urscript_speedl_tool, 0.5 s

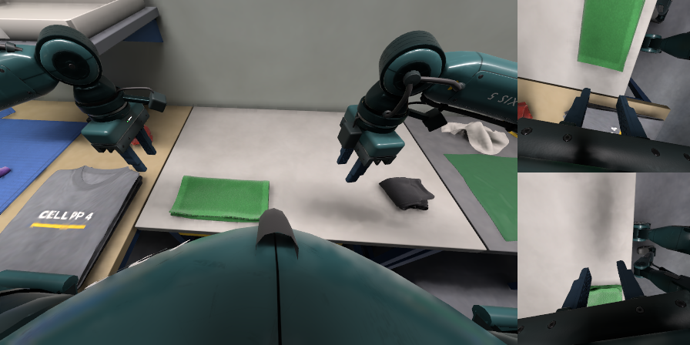R 193 311 254, 1 100 0, 11 0 -99, 40. L -259 312 284, 0 100 0, -7 0 -100, 41. Base. Head 4 52. Camera 1304, 0 79 61, 100 0 0

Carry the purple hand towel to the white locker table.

speedl(in_tool([0.000, 0.000, 0.000, 0.00, 0.00, 0.00]), a=5) # right
rq_move(162) # right
speedl(in_tool([0.000, 0.000, 0.000, 0.00, 0.00, 0.00]), a=5) # left
rq_move(159) # left
set_base([-0.207, 0.012, 0.004])
set_head([0.00, 0.00])
